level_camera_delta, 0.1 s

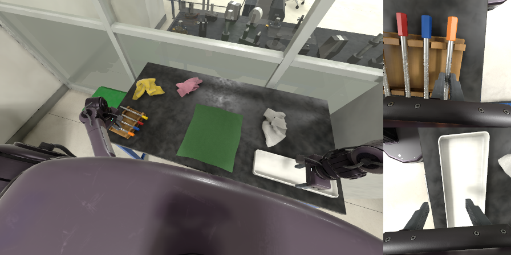R 445 624 101, 0 100 0, 29 0 96, 71. L -415 718 382, 0 100 0, -44 0 -90, 9. Base. Head 15 62. Camera 1558, 0 88 47, 100 0 0

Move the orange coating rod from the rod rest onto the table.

R500500500 L500480500500500500498
